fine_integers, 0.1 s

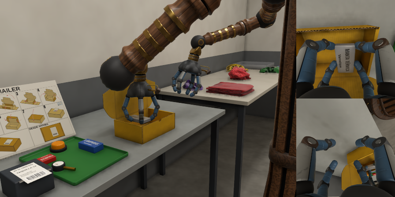R 542 -303 944, 17 26 -95, -5 97 26, 84, tips 0 -52 179, 52 0 179, 0 52 179, -52 0 179. L 580 45 871, -1 1 -100, -64 77 1, 75, tips 0 48 178, 49 -4 178, 4 -47 177, -46 4 177. Base. Camera -190 1010 1255, 58 -78 -23, -80 -60 -2
54232,-30260,94376,-361,29425,3905,8367,0,-5173,17935,5157,0,17880,12,5154,17894,-5164,-4,17895,58020,4532,87148,10683,-29461,-206,7476,0,4760,17777,4905,-405,17781,426,-4676,17738,-4605,386,17733,0,0,0

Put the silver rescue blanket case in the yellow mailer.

54228,-30234,94406,-365,29421,3913,8395,0,-5169,17940,5219,12,17916,11,5142,17915,-5213,8,17915,58410,4151,81942,10679,-29521,-34,5975,100,3650,17442,3000,1160,17081,-1059,-3082,17146,-3081,-1197,17217,-5,-7,-2
